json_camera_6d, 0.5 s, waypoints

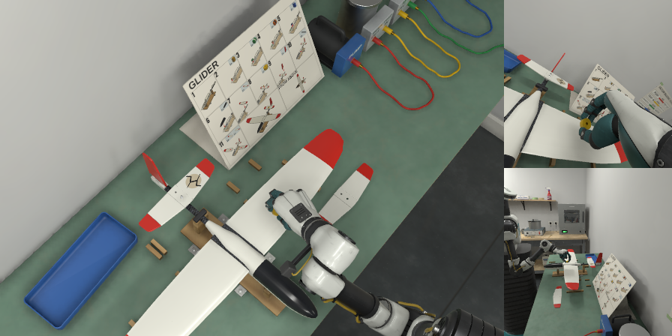R 59 101 1347, -23 8 97, -53 -85 -5, 14, tips 15 31 124, 24 60 125, 6 62 125, -10 43 56, -22 42 51. Base. Camera 1441, 3 -43 -90
{"arm": {"position": [0.059, 0.101, 1.347], "rotation": [-0.819, 0.523, -0.238, -0.526, -0.849, -0.053], "gripper": 0.014, "thumb": [0.015, 0.031, 0.124], "index": [0.024, 0.060, 0.125], "middle": [0.006, 0.062, 0.125], "ring": [-0.010, 0.043, 0.056], "little": [-0.022, 0.042, 0.051]}, "base": [0.000, 0.000, 0.000]}

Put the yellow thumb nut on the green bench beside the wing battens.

{"arm": {"position": [0.145, 0.128, 1.352], "rotation": [-0.970, 0.210, -0.124, -0.216, -0.976, 0.036], "gripper": 0.000, "thumb": [0.016, 0.044, 0.120], "index": [0.023, 0.055, 0.124], "middle": [0.006, 0.055, 0.122], "ring": [-0.010, 0.043, 0.055], "little": [-0.021, 0.042, 0.052]}, "base": [0.000, 0.000, 0.000]}
